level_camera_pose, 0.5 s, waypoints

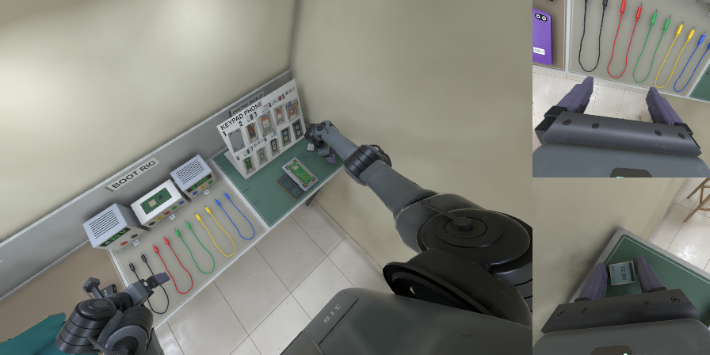R 342 870 510, 63 77 -10, -15 0 -99, 53. L -342 663 -70, 0 99 16, 71 -11 70, 94. Base. Head -40 66. Camera 891, 0 91 41, 100 0 0
R585718378563577490485500401053 L415666233500599516571489570094 B500500500 E500500

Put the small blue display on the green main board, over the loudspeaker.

R585717378563577490485500401040 L415666232 E501500
